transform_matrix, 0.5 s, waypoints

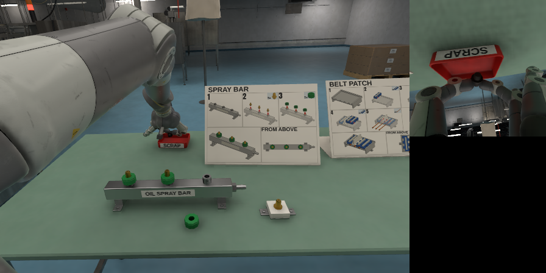R 852 429 53, 53 32 -78, -34 93 15, 8, tips 0 -19 158, 30 109 170, 0 12 160, -30 94 176. Base. Camera 136 -179 458, 78 47 -42, 50 -86 -4
matrix: -0.776 -0.336 0.533 0.852 -0.182 0.929 0.322 0.429 -0.604 0.153 -0.782 0.053; gripper: 0.008; thumb: 0.000 -0.019 0.158; index: 0.030 0.109 0.170; middle: 0.000 0.012 0.160; ring: -0.030 0.094 0.176
base: 0.000 0.000 0.000

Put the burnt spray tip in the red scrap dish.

matrix: -0.771 -0.338 0.539 0.852 -0.182 0.929 0.322 0.429 -0.610 0.151 -0.778 0.025; gripper: 0.000; thumb: 0.000 -0.018 0.157; middle: 0.000 0.009 0.159
